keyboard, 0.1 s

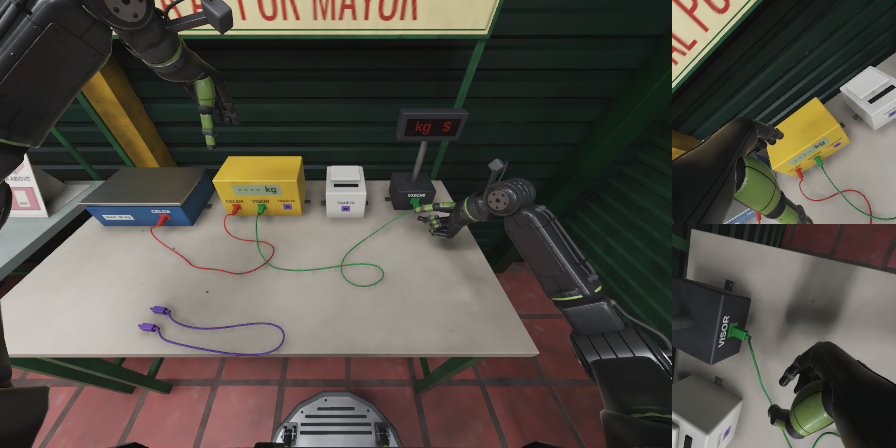R 239 434 463, -79 38 48, 49 87 11, 14, tips 15 26 124, 15 68 125, 6 43 74, -10 41 66, -21 39 59. L -222 183 441, 0 100 0, 0 0 -100, 96, tips 15 12 123, 21 -106 124, 4 -106 125, -13 -107 122, -28 -104 102. Base. Camera 1342, 0 71 70, 100 0 0

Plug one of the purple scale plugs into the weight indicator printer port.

R> a14 r2 s11 i2 q3 l6 x1
